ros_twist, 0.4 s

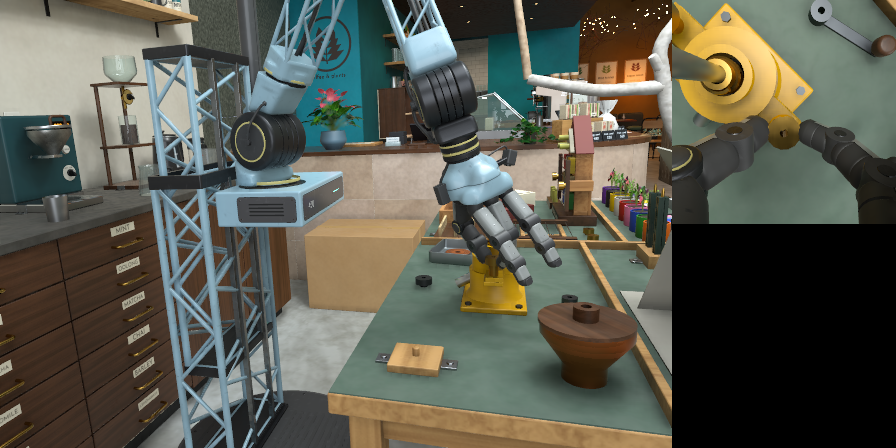R 563 -261 106, 27 16 -95, 63 -78 4, 21, tips 0 -24 175, 30 101 174, 0 21 178, -30 101 173. Camera 544 -1110 349, -28 94 -21, 96 27 -6

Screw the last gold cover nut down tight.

twist: {linear: {x: -0.003, y: -0.001, z: 0.001}, angular: {x: 0.00, y: 0.00, z: -0.31}}
gripper: {position: 0.006}
thumb: {thumb_x: 0.000, thumb_y: 0.000, thumb_z: 0.000}
index: {index_x: 0.000, index_y: -0.011, index_z: 0.005}
middle: {middle_x: 0.000, middle_y: -0.002, middle_z: -0.002}
ring: {ring_x: 0.000, ring_y: -0.011, ring_z: 0.006}
